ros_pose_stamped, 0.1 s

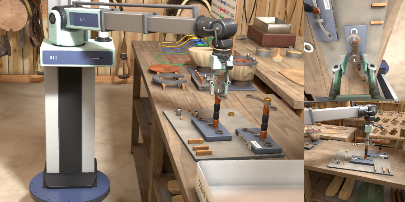R 799 556 180, 0 0 -100, 9 -100 0, 38. Camera 2501 75 713, -94 13 -32, 13 99 4
pose: {position: {x: 0.7985, y: 0.5560, z: 0.1802}, orientation: {x: -0.999, y: -0.044, z: -0.001, w: 0.001}}
gripper: {position: 0.0377}

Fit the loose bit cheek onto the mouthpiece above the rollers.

pose: {position: {x: 0.7985, y: 0.5559, z: 0.1799}, orientation: {x: -0.999, y: -0.044, z: 0.000, w: 0.000}}
gripper: {position: 0.0401}
